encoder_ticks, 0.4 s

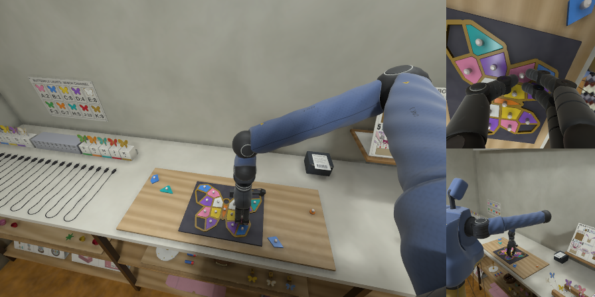R joints 95 46 -120 122 -66 -11 3, 586 -245 48, 0 0 -100, -94 33 0, 9, tips 0 -16 176, 15 19 178, -15 13 177. Torso joints 787. Head -17 38. Camera 139 -32 794, 75 -23 -62, -29 -96 0
3126,2570,684,3440,1301,1923,2077,9,0,-16,176,15,19,178,-15,13,177,787,1854,2484

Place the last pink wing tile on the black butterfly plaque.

3137,2575,690,3451,1290,1933,2083,13,0,-18,176,15,18,178,-15,15,177,787,1855,2484
